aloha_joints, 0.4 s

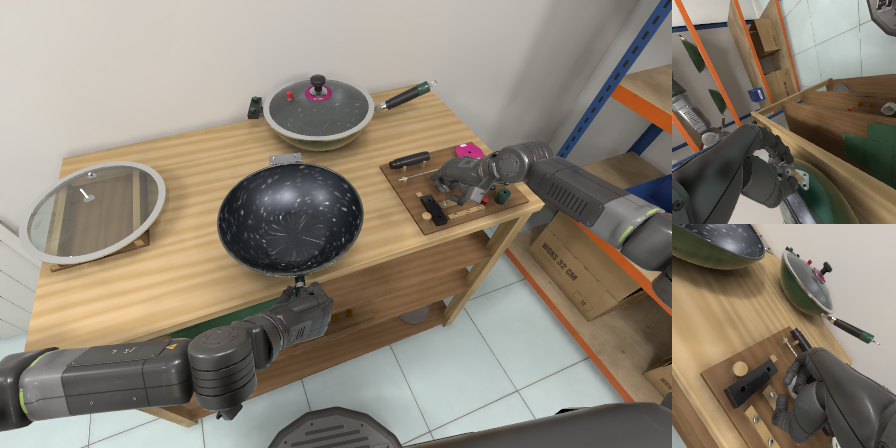R joints 45 55 -55 75 74 -41 -21, 554 -375 38, 9 -8 -99, 86 50 4, 5, tips 18 32 106, 18 62 108, 6 43 74, -10 40 66, -21 39 60. L joints 45 36 -92 132 -3 -61 -24, 336 1 90, 87 -1 -49, 19 93 31, 19, tips 16 -27 124, 24 -59 125, 7 -63 125, -10 -43 56, -22 -42 51. Torso joints 386. Base. Head -10 52. Camera 66 -15 631, 60 -11 -79, -17 -98 0
[0.779, 0.628, -1.608, 2.295, -0.058, -1.058, -0.425, 0.19, 0.016, -0.027, 0.124, 0.024, -0.059, 0.125, 0.007, -0.063, 0.125, -0.010, -0.043, 0.056, -0.022, -0.042, 0.051, 0.783, 0.954, -0.962, 1.313, 1.294, -0.710, -0.368, 0.06, 0.018, 0.032, 0.106, 0.018, 0.062, 0.108, 0.006, 0.043, 0.074, -0.010, 0.040, 0.066, -0.021, 0.039, 0.060, 0.386, 0.000, 0.000, 0.000, -0.174, 0.909]

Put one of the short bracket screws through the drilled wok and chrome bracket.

[0.779, 0.628, -1.608, 2.296, -0.058, -1.058, -0.425, 0.03, 0.016, -0.049, 0.117, 0.023, -0.056, 0.124, 0.005, -0.047, 0.118, -0.010, -0.043, 0.056, -0.022, -0.042, 0.051, 0.776, 0.949, -0.962, 1.305, 1.293, -0.701, -0.374, 0.06, 0.018, 0.032, 0.106, 0.018, 0.062, 0.108, 0.006, 0.043, 0.074, -0.010, 0.040, 0.065, -0.022, 0.039, 0.059, 0.386, 0.000, 0.000, 0.000, -0.174, 0.909]
